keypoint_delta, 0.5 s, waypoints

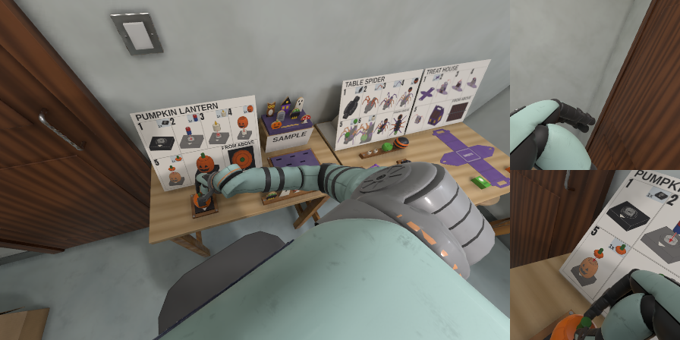R -173 542 250, -34 91 -22, -58 -2 82, 4, tips 13 26 105, 14 49 106, 5 37 58. L -437 15 22, -42 39 82, 89 0 46, 81, tips 13 10 103, 18 -89 104, 3 -89 105. Base. Head -32 54. Camera 630, 3 84 54, 100 -3 0

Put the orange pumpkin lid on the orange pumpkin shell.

R515476506505499492495499506t500496500i499508499m500500502 L500500500500500500500500500 B500500500 E501500
